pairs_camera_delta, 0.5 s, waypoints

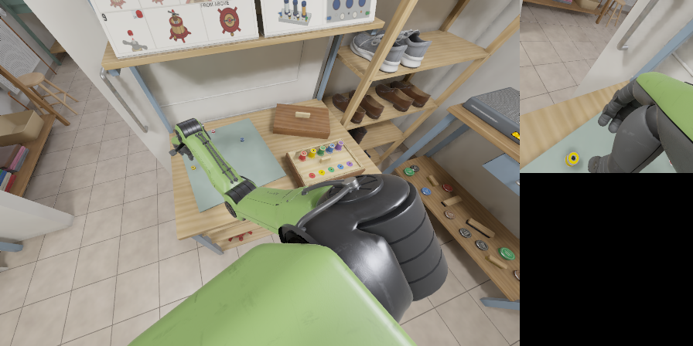R -315 -78 749, -1 53 85, -77 -54 34, 38, tips 15 20 124, 23 74 126, 7 73 126, -10 40 66. Base. Camera 1567, 0 -53 -85

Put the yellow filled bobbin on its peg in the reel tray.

position x=-2 y=+36 z=+53 rotation rx=+0.0 ry=+0.2 rz=+0.4 grip=+1 thumb thumb_x=+0 thumb_y=-1 thumb_z=+0 index index_x=+0 index_y=+1 index_z=+0 middle middle_x=+0 middle_y=+1 middle_z=+0 ring ring_x=+0 ring_y=+0 ring_z=-1 | base forward=+0 left=+0 turn_left=+0.0
